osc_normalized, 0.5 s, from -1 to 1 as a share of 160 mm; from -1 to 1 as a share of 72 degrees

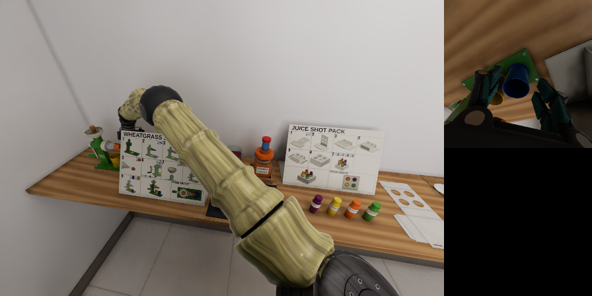R 1028 -130 85, 2 26 -97, -100 7 0, 70. Base. Head -39 34. Camera 119 -56 636, 64 -52 -56, -63 -78 0

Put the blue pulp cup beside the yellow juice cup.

[-0.057, -0.218, 0.559, 0.000, 0.000, 0.000, -0.24, 0.000, 0.000, 0.000, 0.000, 0.000]
